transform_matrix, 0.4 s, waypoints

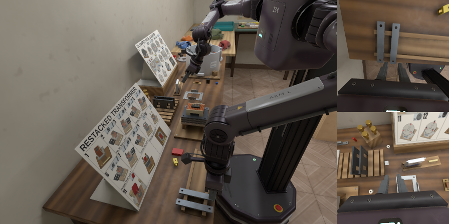R 443 -256 143, 48 -13 -87, -27 -96 0, 22. L 401 420 60, 0 0 -100, -28 -96 0, 28. Base. Camera 514 775 629, 3 -82 -57, -100 0 -6
right matrix: 0.834 -0.268 0.482 0.443 -0.233 -0.963 -0.133 -0.256 0.500 -0.001 -0.866 0.143; gripper: 0.022
left matrix: 0.959 -0.284 0.001 0.401 -0.284 -0.959 -0.002 0.420 0.002 0.001 -1.000 0.060; gripper: 0.028
base: 0.000 0.000 0.000

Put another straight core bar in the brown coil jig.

right matrix: 0.834 -0.268 0.483 0.442 -0.233 -0.963 -0.133 -0.256 0.501 -0.002 -0.865 0.144
left matrix: 0.959 -0.283 0.004 0.401 -0.283 -0.959 -0.003 0.421 0.004 0.002 -1.000 0.031
